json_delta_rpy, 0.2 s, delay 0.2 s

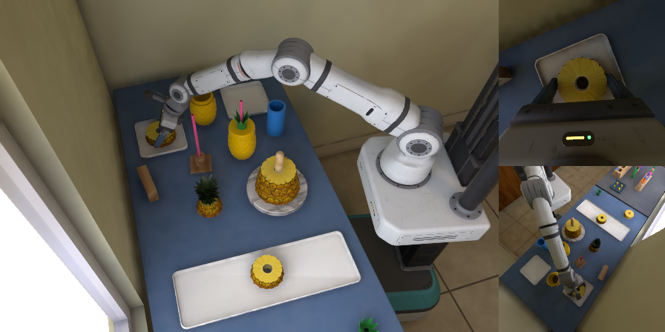R 816 -247 29, 47 -4 -88, -8 -100 0, 94. Camera 583 747 1162, -4 -59 -81, -100 7 0

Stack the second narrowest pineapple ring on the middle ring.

{"arm": {"position": {"x": -9.1, "y": -0.3, "z": 35.2}, "rotation": {"roll": 0.0, "pitch": 0.1, "yaw": 3.1}, "grip": 0.80}}
